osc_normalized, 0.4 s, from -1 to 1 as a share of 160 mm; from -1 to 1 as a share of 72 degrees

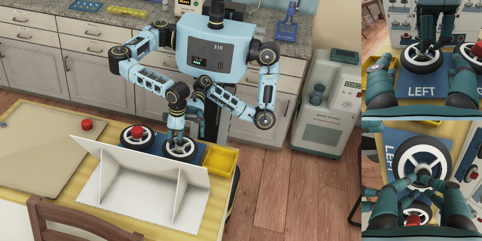R 464 -25 107, 1 1 -100, 99 17 1, 4, tips 19 -16 131, 19 3 125, -19 13 130, -19 -12 130. L 387 -5 108, 93 -1 -37, -1 -100 0, 112, tips 19 66 131, 19 -66 131, -19 -66 131, -19 66 131. Base. Camera 1495 290 1112, -73 -21 -64, -31 95 4

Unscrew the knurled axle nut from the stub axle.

[0.027, 0.013, 0.000, 0.001, 0.002, 0.205, 0.91, 0.000, 0.000, 0.000, 0.000, 0.000, 0.000, 0.000, 0.000, 0.000, 0.000, 0.000, 0.000, 0.001, -0.002, 0.000, 0.000, 0.000, 0.000, -1.00, 0.000, 0.000, 0.000, 0.000, 0.000, 0.000, 0.000, 0.000, 0.000, 0.000, 0.000, 0.000, 0.000, 0.000, 0.000]
